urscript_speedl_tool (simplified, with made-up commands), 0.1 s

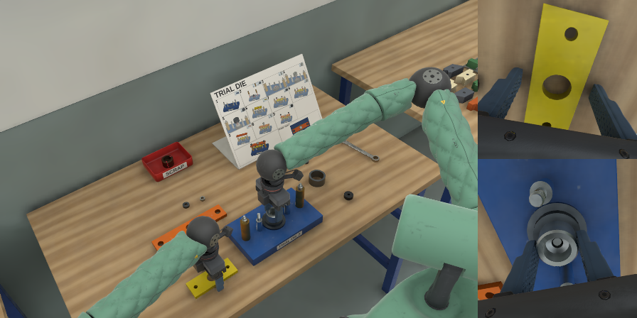R 37 1070 902, 1 100 1, 57 0 -82, 44. L -155 1133 720, 0 100 0, 57 0 -82, 78. Base. Camera 1147, -4 68 73, 100 7 0

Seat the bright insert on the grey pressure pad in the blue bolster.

right: speedl(in_tool([0.000, 0.000, 0.000, 0.00, 0.00, 0.00]), a=5)
right: rq_move(177)
left: speedl(in_tool([-0.004, -0.003, 0.000, -0.03, 0.00, 0.00]), a=5)
left: rq_move(168)
set_base([0.000, 0.000, 0.00])
